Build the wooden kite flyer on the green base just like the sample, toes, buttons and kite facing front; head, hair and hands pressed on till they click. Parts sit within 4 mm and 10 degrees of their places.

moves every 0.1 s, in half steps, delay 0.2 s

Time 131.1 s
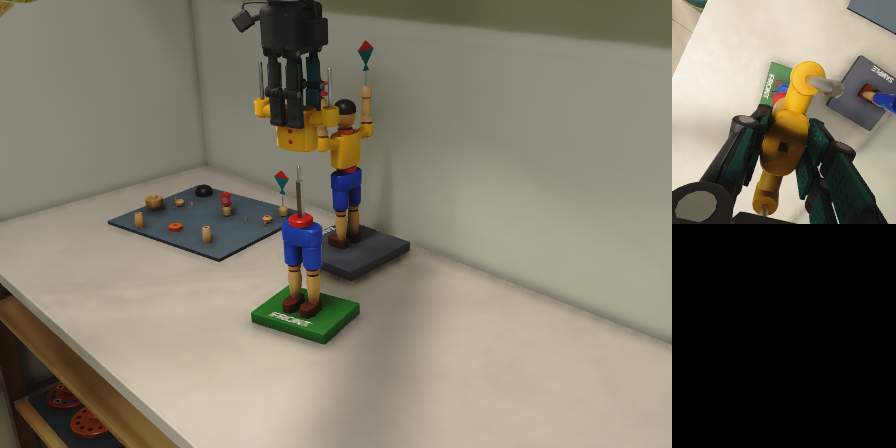C523 R483563502500600501551499586035e448493388

hold
R498500501
hold
hold
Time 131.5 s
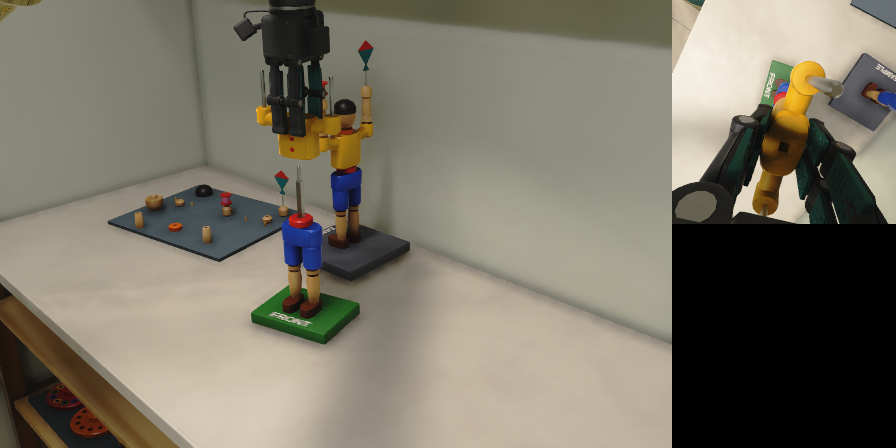C523 R483566502500600500551500586035e448493387

hold
hold
hold
R496498501
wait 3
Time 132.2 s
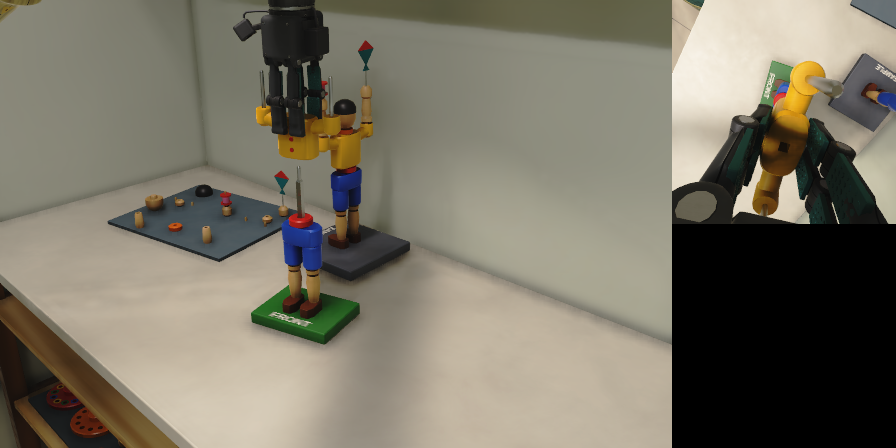C523 R483566502500600500551500586035e448493388

R497506499
R497516499
R497514499
hold
R498498501
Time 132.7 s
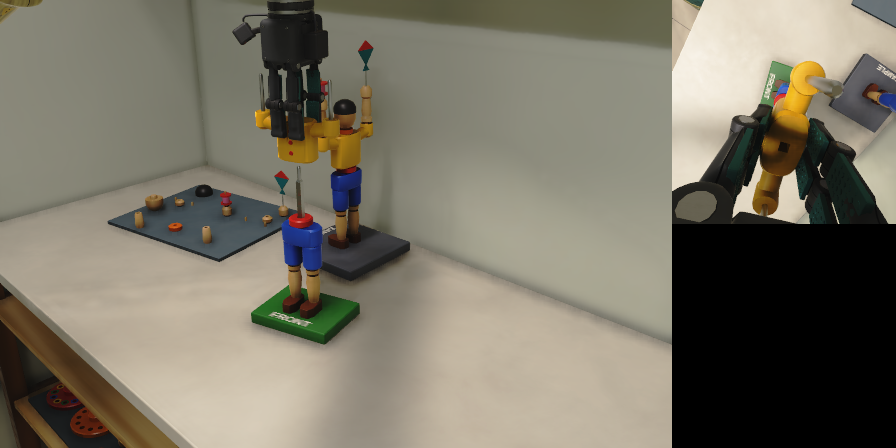C523 R483568502500600500551500586035e448494388

hold
hold
R498504501
R498510501e504508500
R500514500e506510500
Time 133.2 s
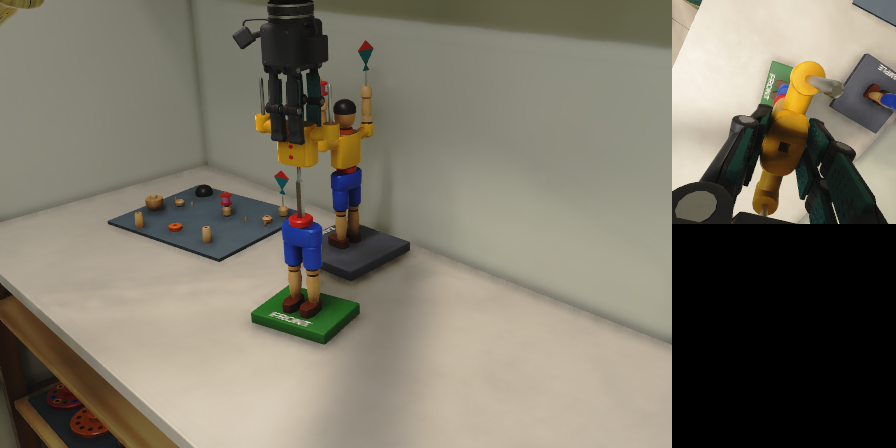C523 R483569502500600500551500586035e449494388

R500514500e504508500
R498518501e504508500
R496520500
R498516501
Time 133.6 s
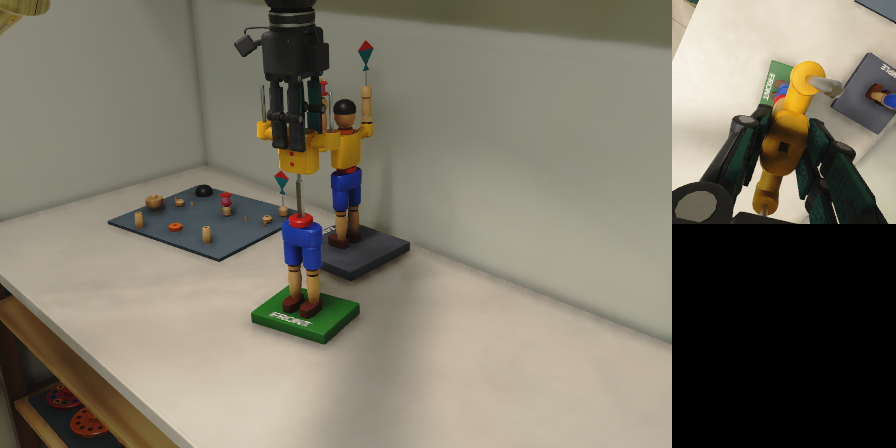C523 R483572502500600500551500586035e450496388

R498512501
R498512501
R497514499
hold
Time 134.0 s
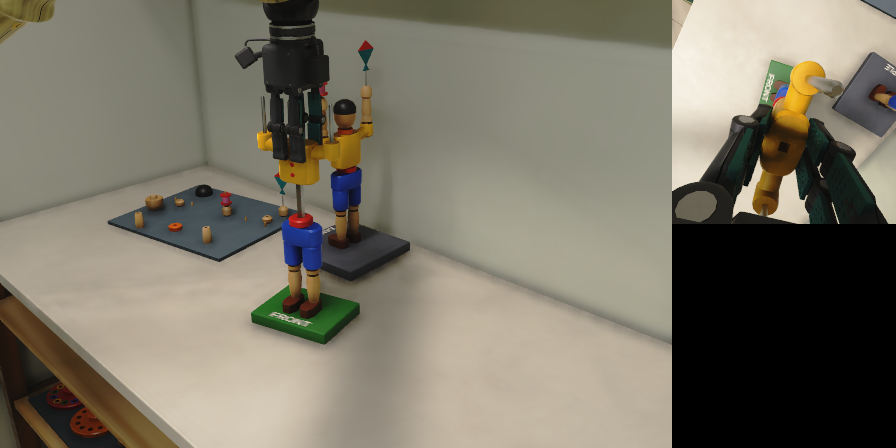C523 R483576502500600500551500586035e450497388

R498500501
hold
hold
R498518501
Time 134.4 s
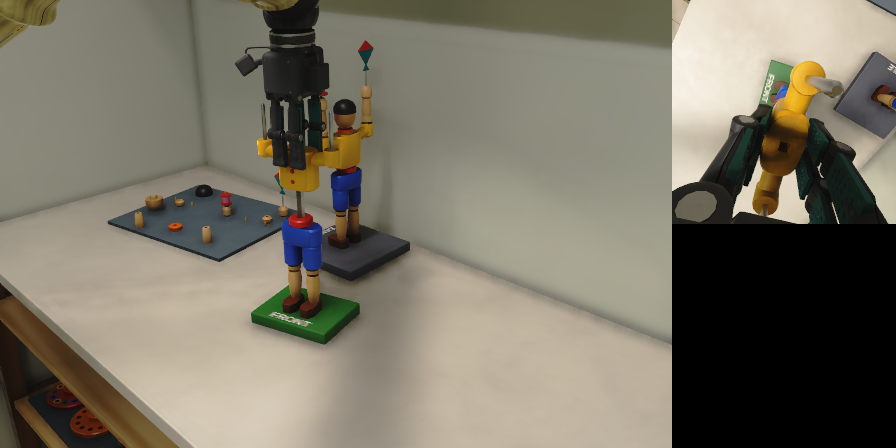C523 R483578502500600500551500586035e451497388

R498538501
R500546500e512518504
R500542500e511518502
R497532499e508512504
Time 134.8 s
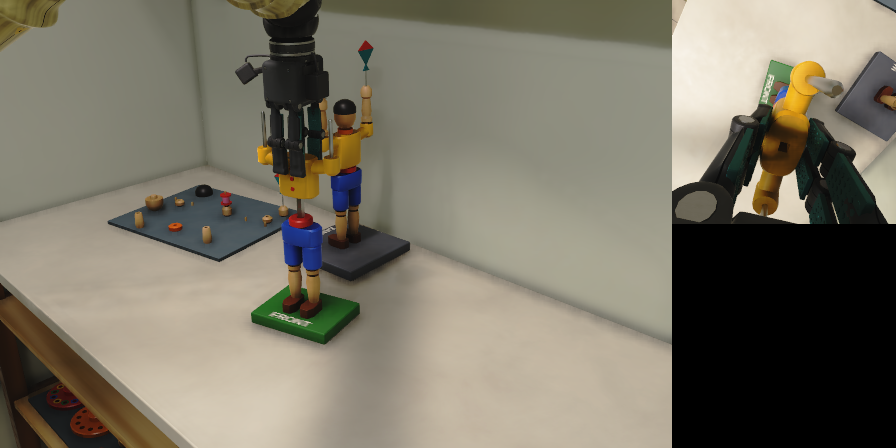C523 R483582502500600500551500586035e451498389

R496518500
R498506501
R498502501500502500510
R498500501500502500506
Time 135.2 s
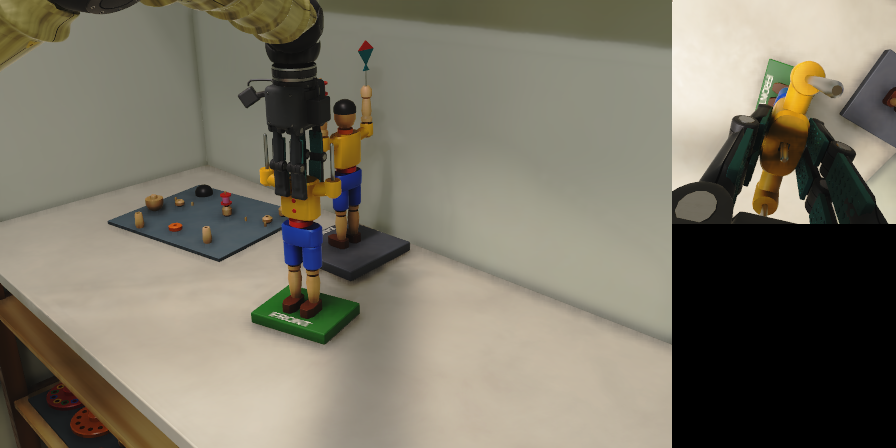C523 R483590502500600500551500586035e453501389

hold
hold
hold
hold
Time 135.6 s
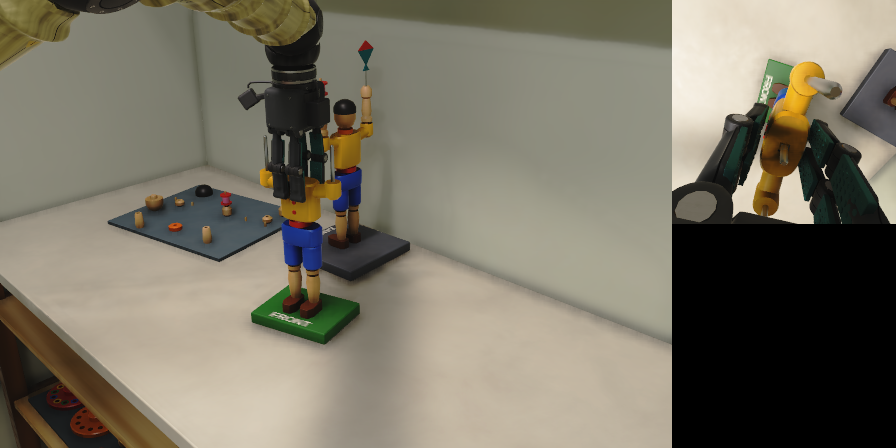C523 R483590502500600500552500586041e453501390

R500476500
R498450501
R496422506500502500500e486476497
R494406517500506500500e482468509
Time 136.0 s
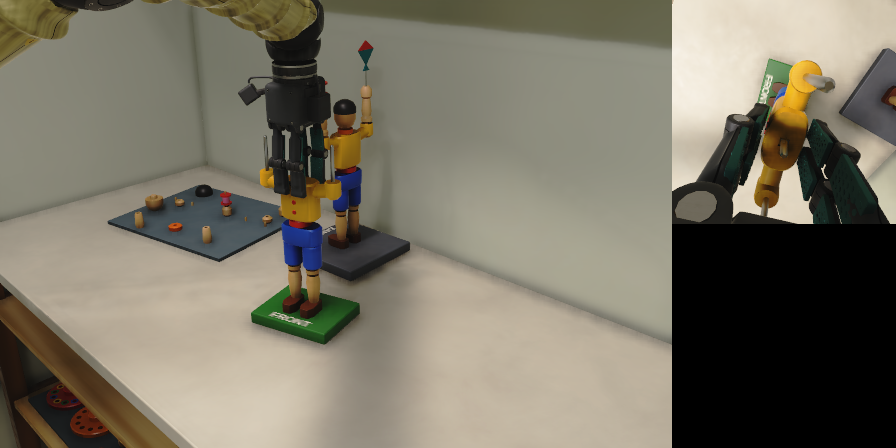C523 R483587502500600500552500586041e453500389

R489404540498516501500e475450537
R482416566498528501497e474440567
R475440593500538500500e473438593
R470472607500544500500e473446611
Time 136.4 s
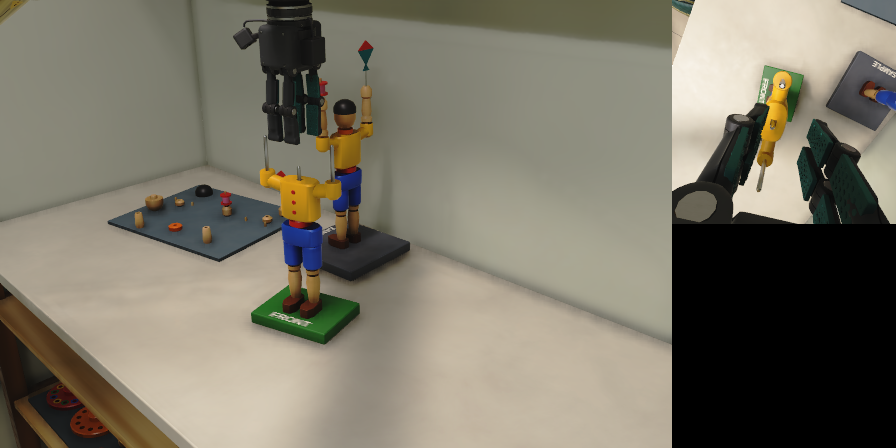C523 R481567508500600500559500581041e449493392

R471514609500546500500e478464617
R472548607500544500497e484482617
R475570599502542499500e490496610
R477580592501540497500e491506608
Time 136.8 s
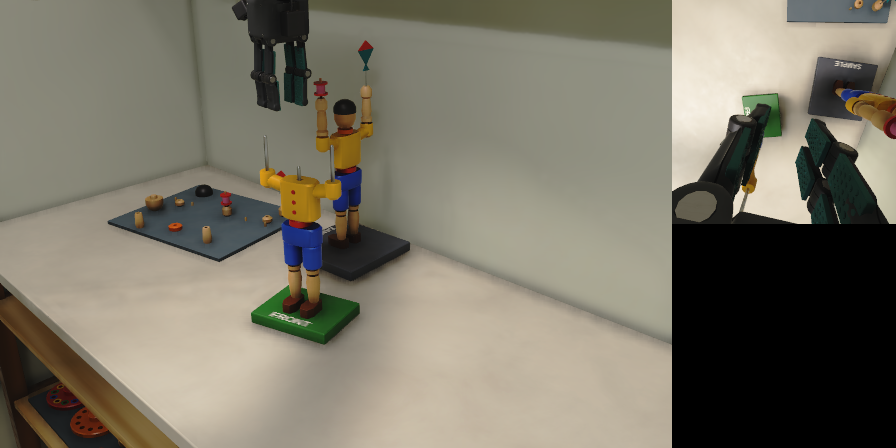C523 R475564531500600500582501557036e443481416

R475584588502538499500
R476586590502538499497
R476584590502538499500
R476584590502538499500
